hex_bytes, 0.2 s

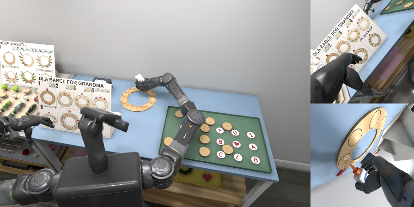R -95 813 1005, -51 25 82, -74 35 -57, 38, tips 16 19 124, 21 71 125, 4 71 125, -13 71 122, -28 68 109. L -538 734 531, 3 100 3, -52 4 -86, 96, tips 15 12 123, 21 -106 124, 4 -106 125, -13 -107 122, -28 -104 102. Base. Camera 880, -1 71 70, 100 1 0

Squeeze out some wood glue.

777870921800800800C38800800800800800800800800800800800800800800800800800800800800800000800800800800800800800800800800800800800800800800800800
